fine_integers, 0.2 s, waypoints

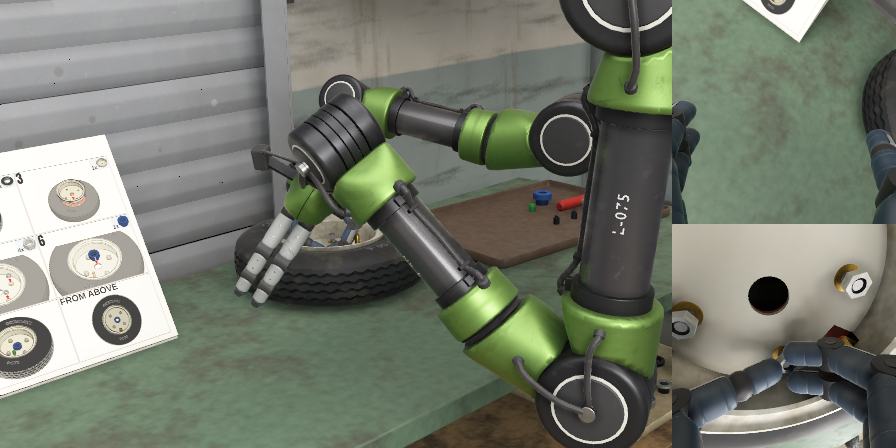R 682 66 53, -29 10 -95, -75 -64 16, 1, tips 0 -10 129, 12 8 130, -12 9 130. L 499 298 152, 58 10 -81, 43 -88 20, 126, tips 0 75 146, 12 -74 146, -12 -74 146. Base. Camera -339 933 505, 72 -63 -29, -66 -75 -4
68245,6639,5272,27685,-13254,-4810,141,0,-993,12860,1151,823,13029,-1151,893,13045,49948,29753,15167,28380,7551,9438,12610,0,7483,14564,1151,-7413,14645,-1151,-7394,14648,0,0,0

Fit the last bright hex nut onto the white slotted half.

68223,6674,5262,27684,-13255,-4806,1070,0,-1503,12960,1152,1377,13027,-1151,1393,13045,49951,29780,15158,28378,7553,9434,12610,0,7405,14588,1152,-7371,14627,-1152,-7345,14679,0,2,1
